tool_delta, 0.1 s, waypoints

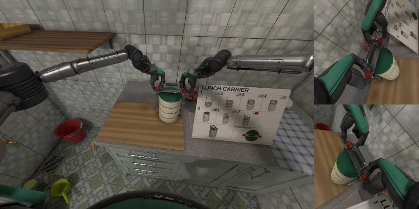R 151 364 469, 0 100 1, -47 -1 88, 25, tips 11 28 123, 24 68 125, 6 67 124, -10 42 57, -22 40 52. L 3 363 490, 1 100 -1, -78 0 -63, 18, tips 15 -30 124, 23 -61 126, 6 -63 125, -11 -43 56, -22 -42 51. Base. Head 8 45. Camera 1506, 0 71 71, 100 0 0

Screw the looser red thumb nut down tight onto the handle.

R500500500500500499503t503497501i500501500m500501500r500498507l501499506 L500499500500499499486t501488497i499506498m500504499r500500500l500500500 B500499500 E504500
